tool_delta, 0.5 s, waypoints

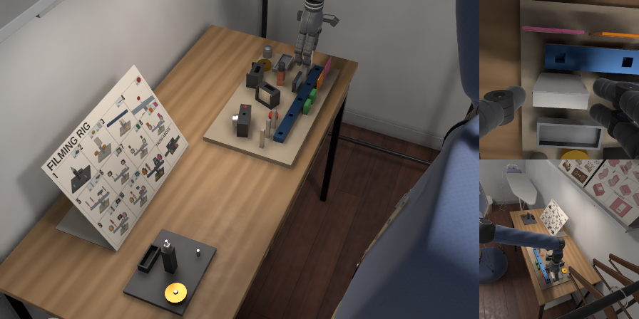R 238 1063 1477, 0 100 0, -41 0 -91, 71, tips 0 -47 176, 15 46 178, -15 46 178. Base. Camera 1156, 0 73 68, 100 0 0

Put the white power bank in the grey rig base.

R501500503500500500490t500508500i500492500m500492500 B500500500
